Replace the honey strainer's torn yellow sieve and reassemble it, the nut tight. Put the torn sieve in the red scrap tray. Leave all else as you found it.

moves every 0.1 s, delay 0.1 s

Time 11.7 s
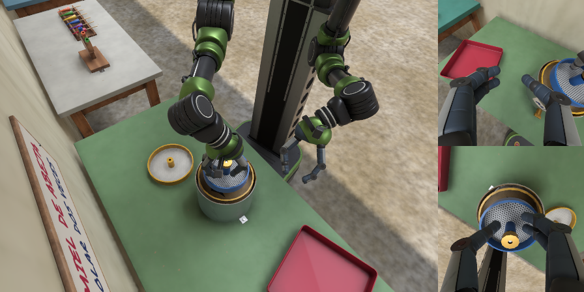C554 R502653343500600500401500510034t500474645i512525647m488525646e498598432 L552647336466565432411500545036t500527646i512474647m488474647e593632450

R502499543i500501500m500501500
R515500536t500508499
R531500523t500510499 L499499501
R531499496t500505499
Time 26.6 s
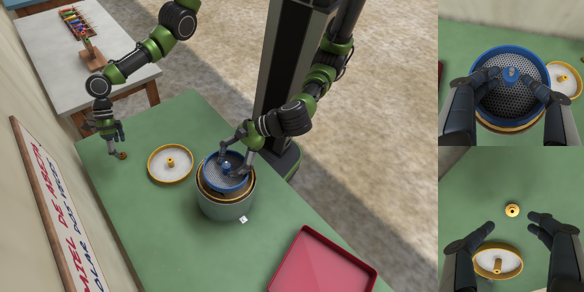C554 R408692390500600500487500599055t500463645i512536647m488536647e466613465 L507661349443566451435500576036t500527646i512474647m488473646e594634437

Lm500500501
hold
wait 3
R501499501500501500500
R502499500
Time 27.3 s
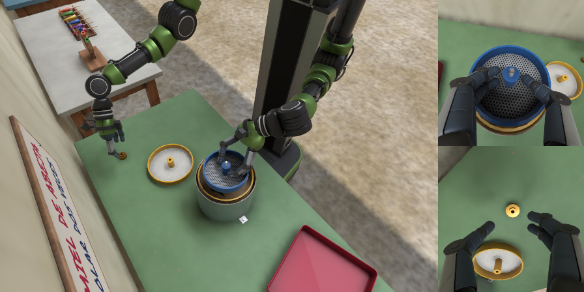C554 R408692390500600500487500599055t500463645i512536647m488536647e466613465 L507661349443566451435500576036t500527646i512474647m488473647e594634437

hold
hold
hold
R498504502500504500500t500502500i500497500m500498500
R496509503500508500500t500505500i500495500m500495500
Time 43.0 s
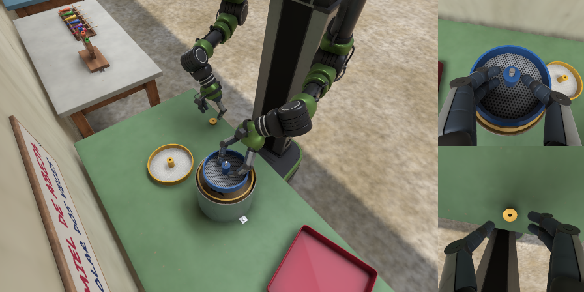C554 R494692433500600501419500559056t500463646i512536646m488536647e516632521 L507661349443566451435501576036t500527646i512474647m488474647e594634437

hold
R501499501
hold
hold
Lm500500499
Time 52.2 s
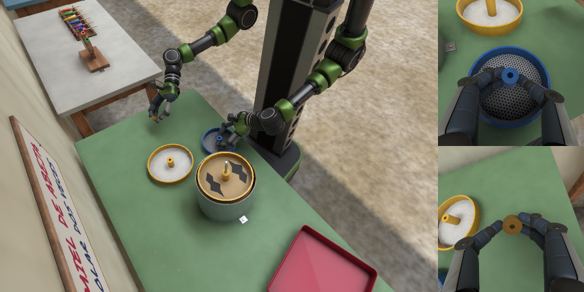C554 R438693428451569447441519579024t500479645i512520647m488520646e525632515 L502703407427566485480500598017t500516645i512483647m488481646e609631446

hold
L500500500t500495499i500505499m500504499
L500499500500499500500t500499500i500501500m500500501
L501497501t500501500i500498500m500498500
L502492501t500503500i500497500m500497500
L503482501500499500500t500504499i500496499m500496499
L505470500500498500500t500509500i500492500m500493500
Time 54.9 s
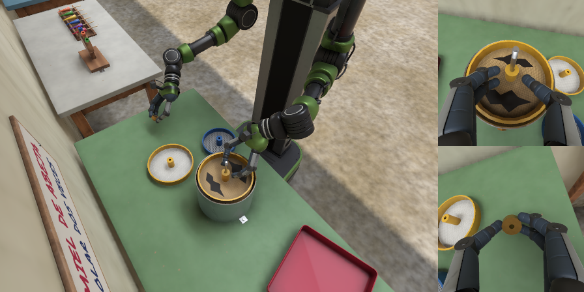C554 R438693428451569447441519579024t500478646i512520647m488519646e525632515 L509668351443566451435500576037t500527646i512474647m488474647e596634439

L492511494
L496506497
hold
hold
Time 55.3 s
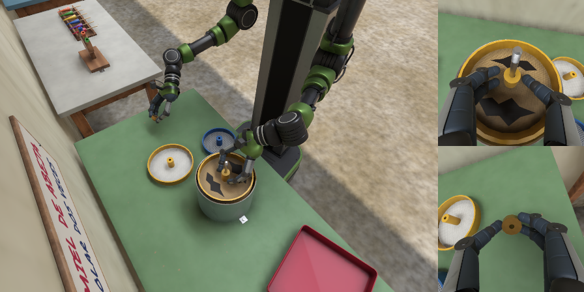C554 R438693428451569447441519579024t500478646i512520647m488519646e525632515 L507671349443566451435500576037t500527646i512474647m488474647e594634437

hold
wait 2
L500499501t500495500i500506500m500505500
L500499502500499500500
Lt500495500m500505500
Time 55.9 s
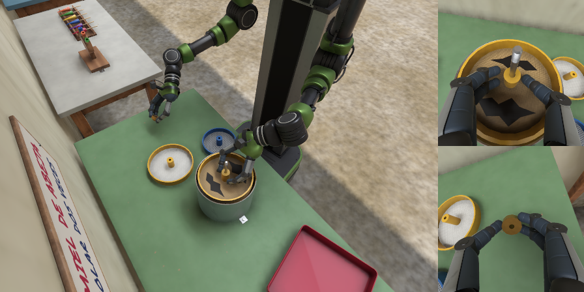C554 R438693428451569447441519579024t500478646i512520647m488519646e525632515 L507671349443566451435500576030t500524646i512477647m488477647e594634437

L500499502t500495500i500506500m500505500
L500499501500499500500t500495500i500506500m500505500
L500499501t500495500i500506500m500505500
Lt500495500i500506500m500505500
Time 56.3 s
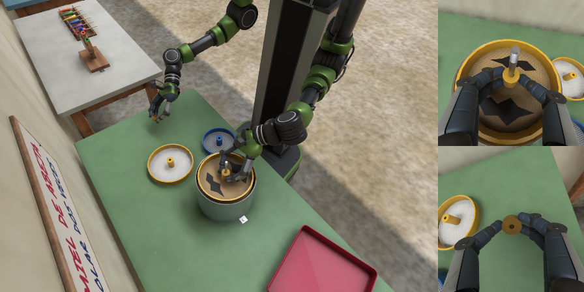C554 R438693428451569447441519579024t500478646i512520647m488519646e525632515 L507671349443566451434500575020t500519646i512483647m488481647e595634437

Lt500498499i500502499m500501499
Lt500495498i500505498m500504499
Lt500491496i500507497m500507497
L501495501t500490496i500508497
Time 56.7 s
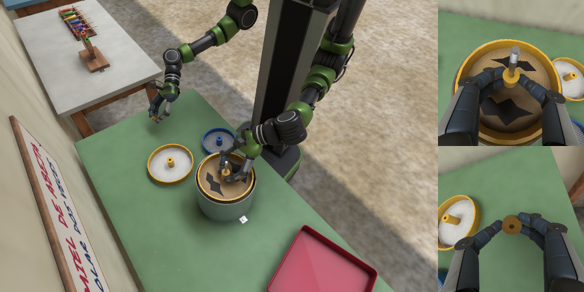C554 R438693428451569447441519579024t500478646i512520647m488519646e525632515 L507671349444566451434500575018t500518645i512484647m488482647e595634437

L501486501i500508497m500508497
L501472501
L500458501
L500449501
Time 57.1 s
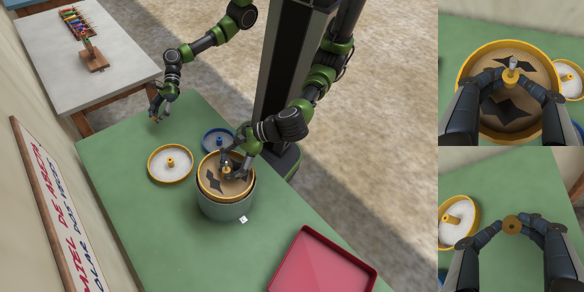C554 R438693428451569447441519579024t500478646i512520647m488519646e525632515 L507664349444566451434500575017t500517645i512484647m488482646e595634437

L500447501
L501449500
L501451500
L508458493500499500500
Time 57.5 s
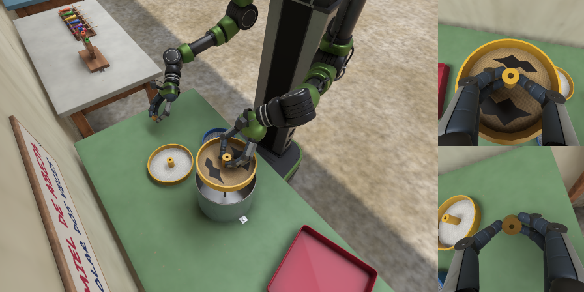C554 R438693428451569447441519579024t500478646i512520647m488519646e525632515 L507647349444566451434500575017t500517645i512484647m488482646e593634434

L519469483500498500500
L532483469500495500500
L543497458500493500500
L550508451500490500500
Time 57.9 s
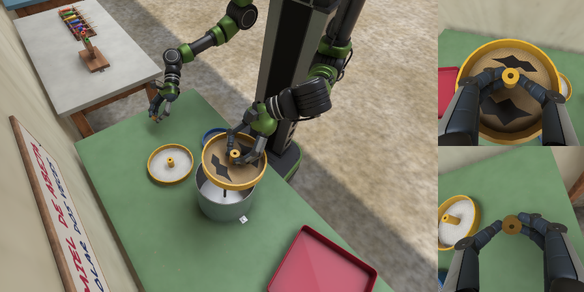C554 R438693428451569447441519579024t500478646i512520647m488519646e525632515 L515639341446566448431500572017t500517645i512484647m488482646e591634430

L553515448500489500500
L553520448500487500500
L553523449500486500500
L552527450499485500500
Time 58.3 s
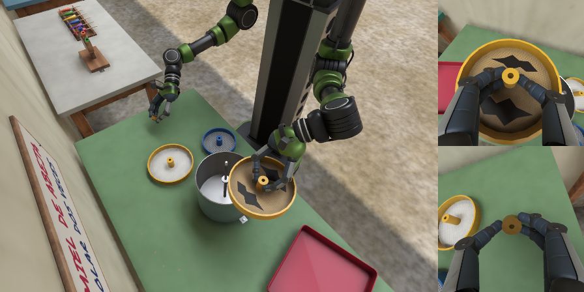C554 R438693428451569447441519579024t500478646i512520647m488519646e525632515 L533646323453566442422499562017t500517645i512484647m488482646e590634425

L551530451499485499500
L549533452499485499500
L548536453500485499500
L547539454500485500500
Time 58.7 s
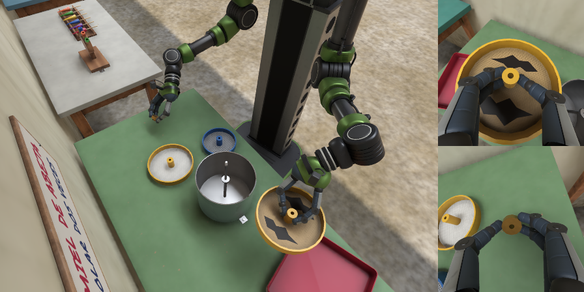C554 R438693428451569447441519579024t500478646i512520647m488519646e525632515 L549656306463566435413500549017t500517645i512484647m488482646e591633419

L545543456500485500500
L543547459500485500500
L540552462500486499500
Rt500510497m500494498 L535557466500487499500
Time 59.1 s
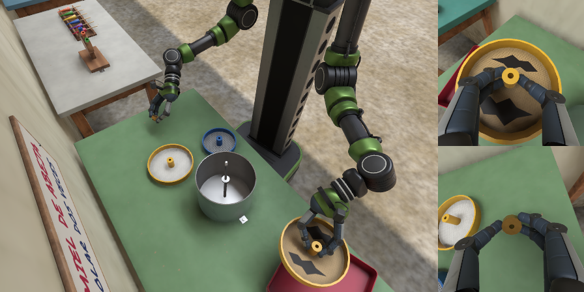C554 R438693428451569447441519579024t500478646i512520647m488519646e525632515 L564672291474566430406499534017t500517645i512484647m488482646e593631411

L530562471499488499500
L522562479499490499500
L515559487500492499500
L508548494500494499500
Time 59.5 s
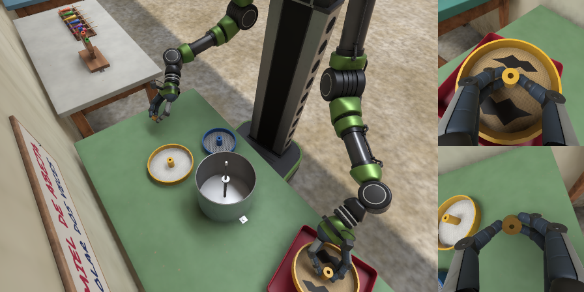C554 R438693428451569447441519579024t500479646i512520647m488520646e525632515 L573693282483566427402500522017t500517645i512484647m488482646e594629401

L503535499
L501521501
hold
hold
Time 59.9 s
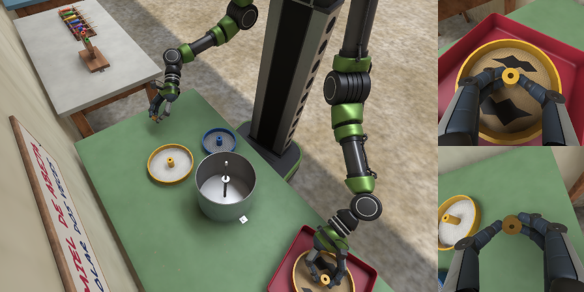C554 R438693428450569447441519579024t500479646i512520647m488520646e525632515 L574702282486566426402500519017t500517645i512484647m488482646e594627397

L499500502
hold
hold
Lt500494498i500506498m500507498
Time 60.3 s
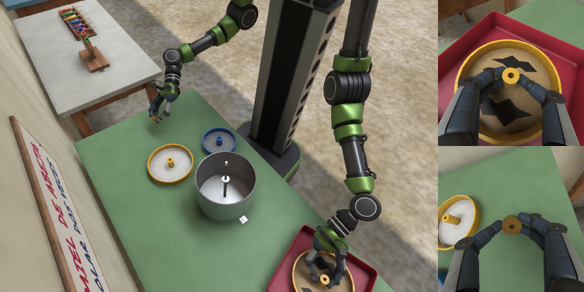C554 R438693428450569447441519579024t500479646i512520647m488520646e525632515 L574702282486566426402501519017t500517645i512484647m488482646e594627397

L500500501500499501500t500498499i500502499m500502499
L500497501t500501500i500499500m500499500
L500492502t500502500i500498500m500498500
L499482505500500500500t500503500i500496500m500497500
L497471509500501500500t500504500i500496500m500496500
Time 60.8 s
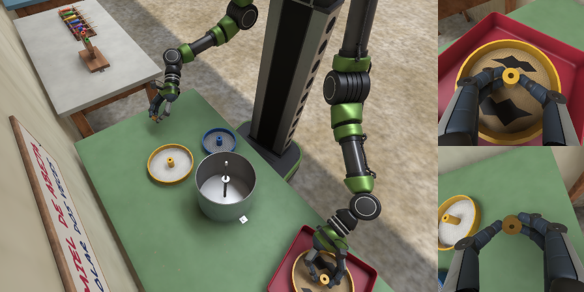C554 R438693427450569447441519579024t500479646i512520647m488520646e525632515 L574700282486566426402500518022t500520645i512482647m488480646e594628399

L491464517500502500500t500512500i500487500m500488500
L483461526500503500500t500513500i500486500m500488500
L472460537499504500500i500489500
L464459546499505500500t500505500
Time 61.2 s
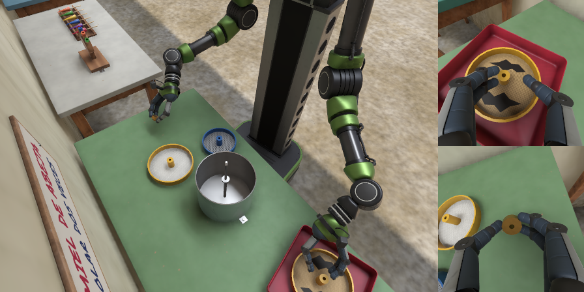C554 R438693428450569447441519579024t500479646i512520647m488520646e525632515 L569688289484566427402500521046t500532645i512469647m488469646e593631410

L458459555499507500500
L456460559499508501500
L456463564499509501500
L457466566499509501500
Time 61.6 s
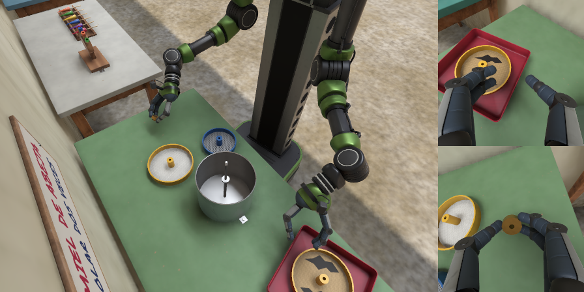C554 R438693428450569447441519579024t500479646i512520647m488520646e525632515 L555675308478566428404500529049t500534645i512467647m488467646e592634429

L458469568500510501500
L459472569500510501500
L459474570500511501500
L457477570499511501500
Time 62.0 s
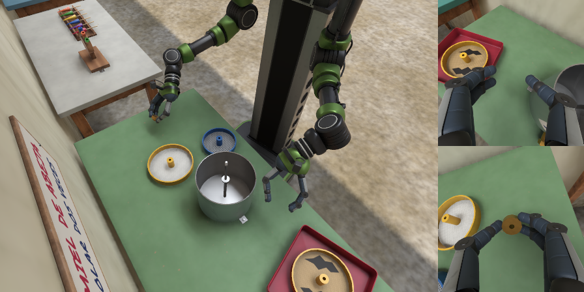C554 R438693428450569447441519579024t500479646i512520647m488520646e525632515 L540666331470566431408500539050t500534645i512467647m488467646e596633446

L454478567499511501500
L449481564499511501500
L443484559499512501500
L437487554500512501500
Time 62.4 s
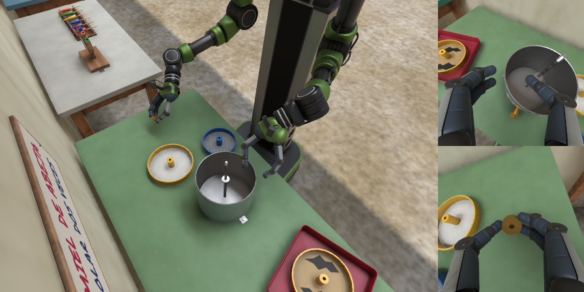C554 R438693428450569447441519579024t500479646i512520647m488520646e524632515 L523659353462565434413500550050t500534645i512467647m488467646e605631454

L432491548500512501500
L428495544500511501500
L426502541500511501500
L425508540500511501500
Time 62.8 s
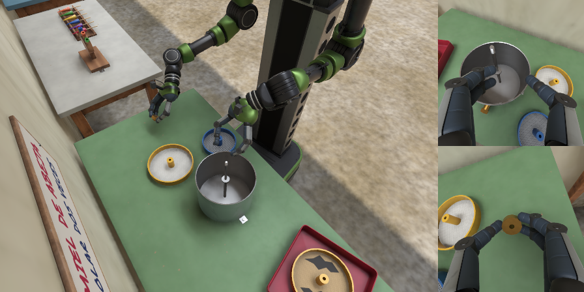C554 R438693428450569447441519579024t500479646i512520647m488520646e525632515 L500657368454564439420500561050t500534645i512467647m488467646e607632445

L427518538500511501500
L429527536500510501500
L434540531500509501500
L441551525500509500500
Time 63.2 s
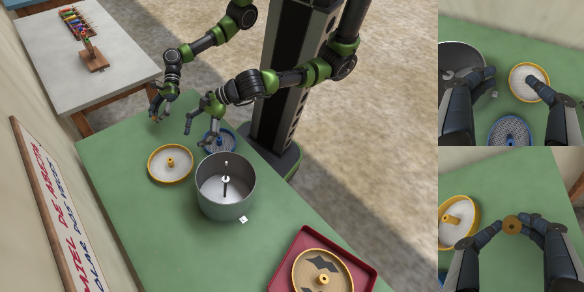C554 R438693428451569447441519579024t500479646i512520647m488520646e525632515 L476665380447564445428500569050t500534645i512467647m488467646e597634435

L452559516500508500500
L463562507500507500500
L475554500
L485542497500503501500
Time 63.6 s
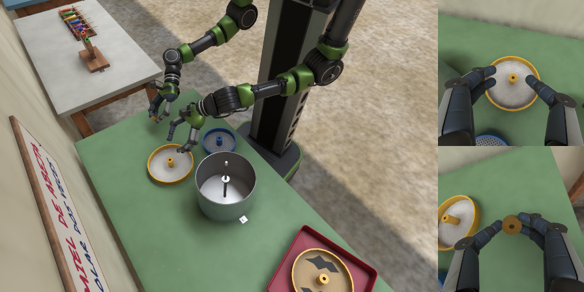C554 R437693428451569447441519579024t500479646i512520647m488520646e525632515 L462684385443564449433500575050t500534645i512467647m488467646e585634430

L493525497
L498512498
L500504499
hold
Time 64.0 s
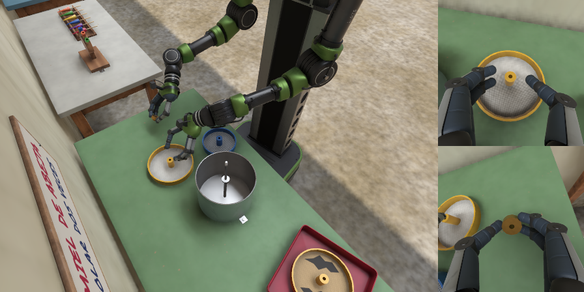C554 R437693428451569447441519579024t500479646i512520647m488520646e525632515 L460691384441563450434499576050t500534645i512467647m488467646e582633429

hold
hold
L499506499t500496500i500505499m500505500
L497513498i500505499
L495522496t500496500i500505500
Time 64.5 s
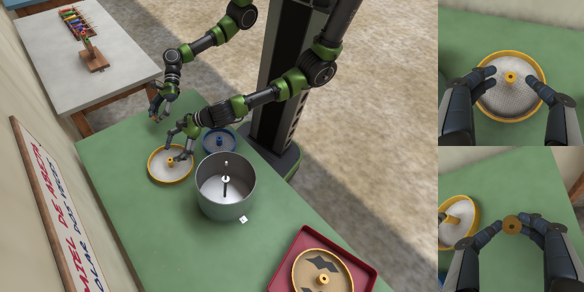C554 R438693428451569447441519579024t500479646i512520647m488520646e525632515 L459693383441563450435499576044t500531645i512470646m488470646e581633428

L494527495t500496500i500504500m500505500
L494527495t500496500i500504500m500505500
L495521496t500496500i500505500
L498513498t500496500m500504500
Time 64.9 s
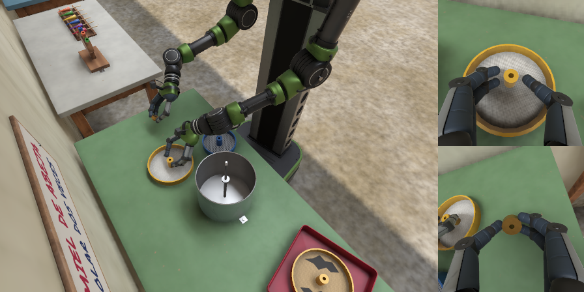C554 R437693428451569447441519579024t500479646i512520647m488520646e525632515 L457701382441563450434499576035t500527645i512475646m488475646e575632426

L500506499500499500500t500496500i500504500m500504500
L501501500500498500500t500496500i500504500m500504500
Lt500496500i500504500m500504500
Lt500496500i500504500m500504500
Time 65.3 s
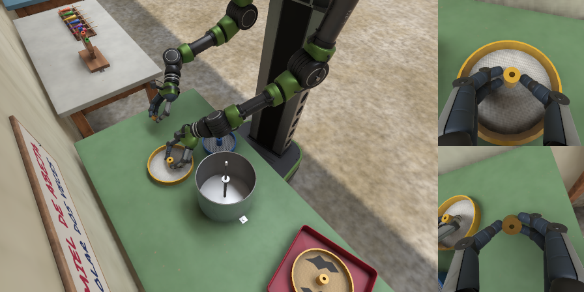C554 R438693428451569447441519579024t500479646i512520647m488520646e525632515 L456703381442563449433499575026t500522645i512479646m488479646e574632426

L500499501500499500500t500496500i500504500m500504500
Lt500496500i500504500m500504500
Lt500501500i500504500m500499500
Lt500499500i500501500m500501500
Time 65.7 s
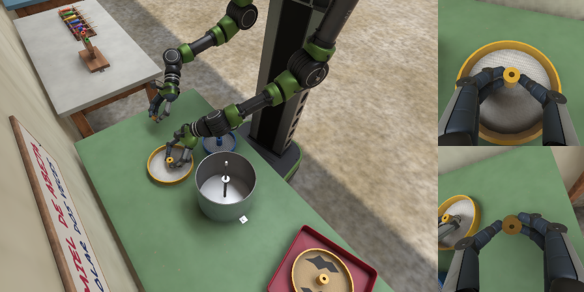C554 R437693428451569447441519579024t500479646i512520647m488520646e525632515 L456703381443563448433500574021t500521645i512483647m488481647e574632426

Lt500496499i500502499m500504499
L501496500t500491497i500504498m500507498
L501489500i500505498
L502476499t500492497i500506498
L503462499m500507498
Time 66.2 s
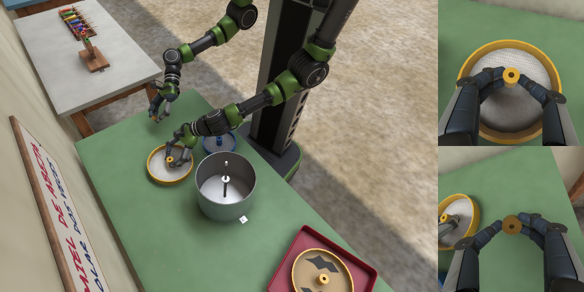C554 R437693428451569447441519579024t500479646i512520647m488520646e525632515 L456700381443564448433500574019t500518645i512483646m488482647e575632426

L505447498i500507498
L507436497499501500500t500492498m500508498
L511430494
L515428491t500491497
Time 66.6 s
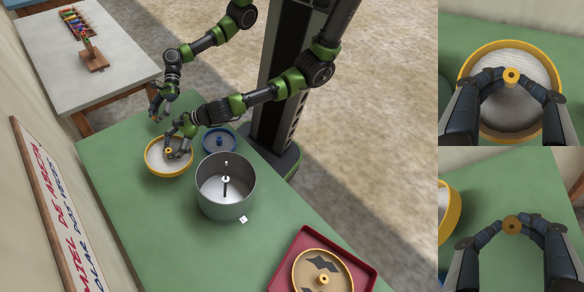C554 R438693428451569447441519579024t500479646i512520647m488520646e525632515 L458681380442563449433500575018t500518645i512483646m488483647e581633428

L520429487
L526432484500501500500
L532436480
L539441476
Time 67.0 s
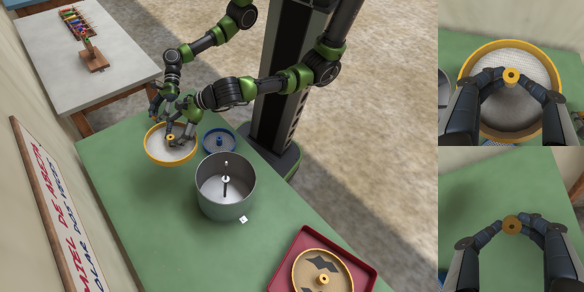C554 R437693428451569447441519579024t500479646i512520647m488520646e525632515 L466658375442564449434500575018t500518645i512483646m488483647e586634430

L545449472
L551457468500501500500
L555466465
L559476463
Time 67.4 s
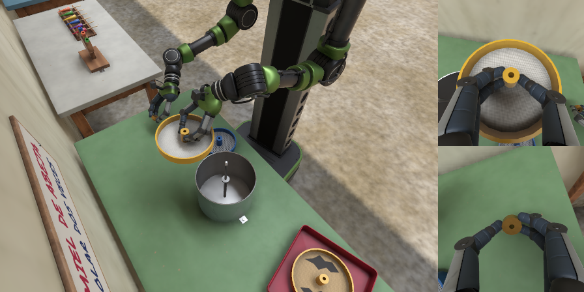C554 R438693428451569447441519579024t500479646i512520647m488520646e525632515 L482643365441564450435500576018t500518645i512483646m488483647e590634431

L559486463499501500500
L558497463
L550506469
L538512476
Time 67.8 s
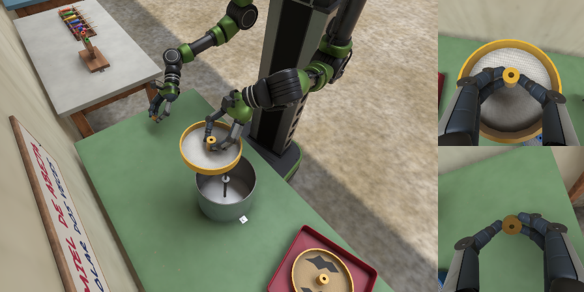C554 R438693428451569447441519579024t500479646i512520647m488520646e525632515 L501640353441563450436500577018t500518645i512483646m488483647e592634433

L523513485
L512509493
L505505498
hold
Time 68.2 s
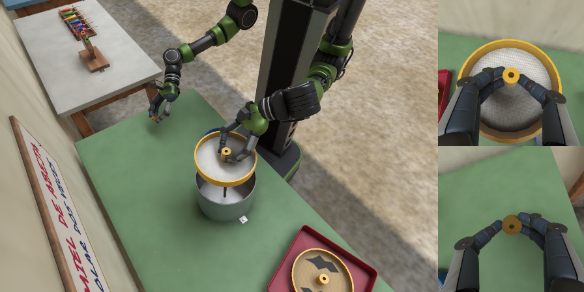C554 R438693428451569447441519579024t500479646i512520647m488520646e525632515 L507644349441563450436500577018t500518645i512483646m488483647e593634434

hold
hold
L500504501501500497500
L500508501502500495500
L500511501
